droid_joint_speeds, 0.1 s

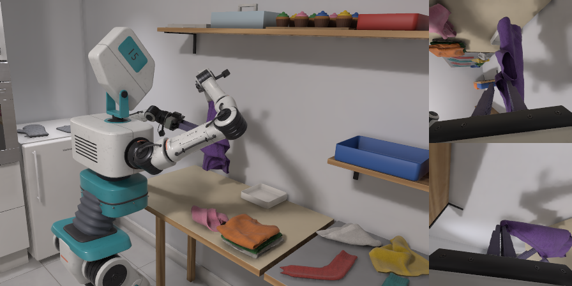R joints 140 53 -97 114 -86 43 106, 502 -71 1290, 74 61 -30, 2 -45 -89, 4. L joints 76 43 -64 124 62 -38 28, 479 -50 1098, 47 -85 -25, 87 49 0, 36. Torso joints 288. Base. Camera -644 -1196 1514, 70 66 -28, 70 -72 4

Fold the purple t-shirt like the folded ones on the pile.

[0.00, 0.00, 0.00, 0.00, 0.00, 0.00, 0.00, 0.97, 0.00, 0.00, 0.00, 0.00, 0.00, 0.00, 0.00, 0.72, 0.000, 0.000, 0.000, 0.00]
